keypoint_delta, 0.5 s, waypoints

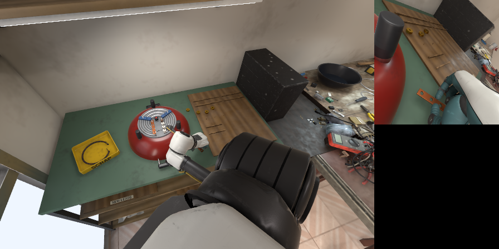R 52 696 416, 5 100 4, 73 -6 68, 3, tips 18 33 106, 18 58 108, 7 45 63, -10 42 56, -22 42 51. Base. Head -51 51. Camera 732, 0 78 63, 100 0 0

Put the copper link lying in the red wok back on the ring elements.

R444370526509499497485500501t500504497i501493497m500499501r500500500l500500500 B500500500
